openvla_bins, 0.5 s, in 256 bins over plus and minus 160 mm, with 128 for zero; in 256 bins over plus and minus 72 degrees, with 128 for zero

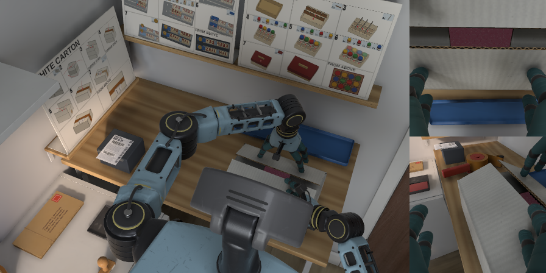R 194 176 1153, -62 -17 77, 72 -52 46, 112, tips 19 -66 131, 19 66 131, -19 61 133, -19 -66 131. L 237 62 1266, 7 58 81, -89 -32 31, 112, tips 19 65 131, 19 -66 131, -19 -66 131, -19 66 131. Base. Camera 1993, -1 -68 -74

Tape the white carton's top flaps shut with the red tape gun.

123 113 83 122 125 117 255 128 128 128 128 128 128 128 131 127 128 128 128 134 84 98 131 129 127 255 127 129 128 128 126 127 128 128 128 128 128 128 128 128 128
